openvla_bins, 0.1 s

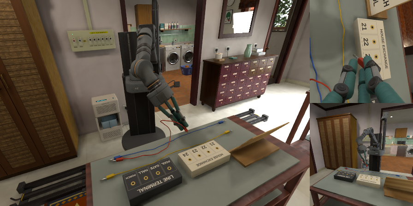R 122 98 642, 59 80 12, 70 -43 -58, 14. Base. Camera 521, -4 -90 -44

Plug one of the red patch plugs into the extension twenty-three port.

123 131 121 119 117 129 0 128 128 128
